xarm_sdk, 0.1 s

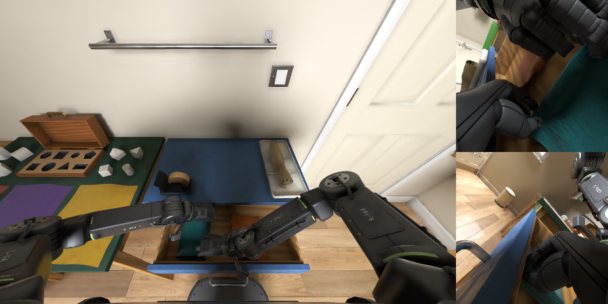R 254 82 737, 8 30 -95, 0 95 30, 0, tips 11 33 103, 18 46 104, 5 46 104, -8 36 47, -19 36 43. L 377 82 735, 30 0 -95, -1 100 0, 0, tips 15 -36 103, 21 -49 105, 3 -45 105, -8 -36 47, -19 -35 43. Base. Head 0 46. Camera 134 1 1384, 69 0 -72, 0 -100 0
right.set_servo_cartesian([253.7, 82.5, 737.0, 162.6, 4.5, 178.4])
right.set_gripper_position(3)
right.move_thumb(11.1, 33.4, 102.6)
right.move_index(18.3, 46.2, 104.3)
right.move_middle(4.8, 46.4, 104.1)
right.move_ring(-8.2, 35.6, 47.4)
right.move_little(-18.6, 35.5, 43.0)
left.set_servo_cartesian([377.4, 81.7, 734.8, -179.9, 17.7, -179.5])
left.set_gripper_position(0)
left.move_thumb(15.3, -35.6, 102.8)
left.move_index(20.9, -49.3, 105.4)
left.move_middle(2.8, -45.3, 104.8)
left.move_ring(-8.5, -36.1, 47.3)
left.move_little(-18.6, -34.8, 42.8)
base.move(0.0, 0.0, 0.0)
head.move(0.0, 46.0)

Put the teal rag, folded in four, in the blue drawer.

right.set_servo_cartesian([253.4, 69.0, 728.3, 167.1, 4.6, 178.8])
right.set_gripper_position(0)
right.move_thumb(15.2, 54.3, 92.5)
right.move_index(17.0, 35.2, 99.4)
right.move_middle(4.3, 36.1, 98.5)
right.move_ring(-8.2, 35.3, 47.8)
right.move_little(-18.2, 34.8, 43.5)
left.set_servo_cartesian([377.3, 68.3, 725.3, -179.8, 17.9, -179.4])
left.move_thumb(16.1, -55.0, 93.2)
left.move_index(17.9, -36.7, 100.1)
left.move_middle(4.1, -34.2, 98.3)
left.move_ring(-8.5, -35.6, 47.8)
left.move_little(-18.3, -34.9, 42.7)
base.move(-0.2, 0.0, 0.0)
